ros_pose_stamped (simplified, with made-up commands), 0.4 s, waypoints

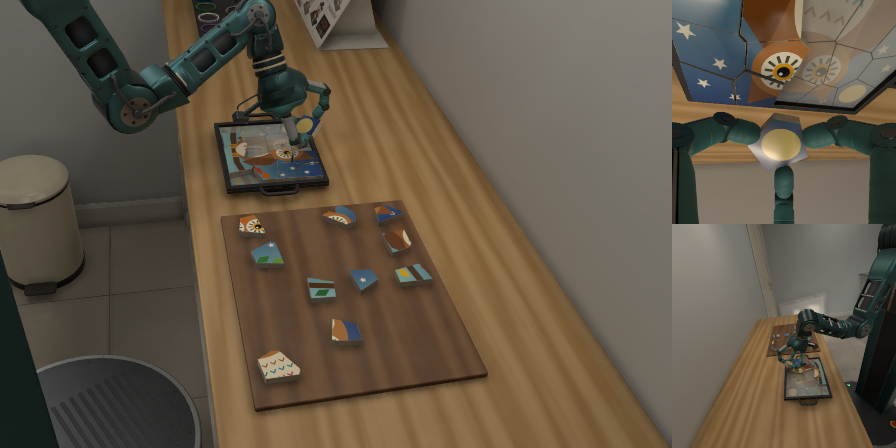R 528 -96 81, 53 -2 -85, 59 73 35, 42, tips 0 -32 137, 23 13 136, -26 15 136. Base. Camera -249 -1008 809, 54 56 -63, 76 -65 7
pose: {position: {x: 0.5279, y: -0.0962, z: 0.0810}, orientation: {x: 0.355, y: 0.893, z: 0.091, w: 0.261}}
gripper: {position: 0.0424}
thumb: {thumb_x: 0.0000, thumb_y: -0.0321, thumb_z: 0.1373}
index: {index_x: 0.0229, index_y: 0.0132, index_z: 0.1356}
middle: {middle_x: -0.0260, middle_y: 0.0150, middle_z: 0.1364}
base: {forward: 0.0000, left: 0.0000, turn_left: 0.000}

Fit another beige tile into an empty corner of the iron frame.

pose: {position: {x: 0.5601, y: -0.0240, z: 0.0575}, orientation: {x: 0.044, y: 0.997, z: 0.028, w: 0.062}}
gripper: {position: 0.0277}
thumb: {thumb_x: 0.0000, thumb_y: -0.0220, thumb_z: 0.1316}
index: {index_x: 0.0199, index_y: 0.0082, index_z: 0.1336}
middle: {middle_x: -0.0190, middle_y: 0.0050, middle_z: 0.1305}
base: {forward: -0.0001, left: 0.0000, turn_left: 0.000}
